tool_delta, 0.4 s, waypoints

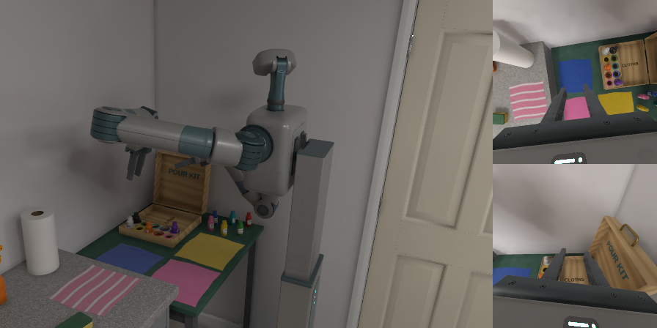R -281 724 1961, -79 49 37, 47 10 88, 46. L -419 642 1593, -24 97 10, 36 0 93, 42. Base. Camera 1073, 2 34 94, 100 -6 0

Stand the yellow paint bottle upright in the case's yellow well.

R327542467495458495500 L500500500 B500500500
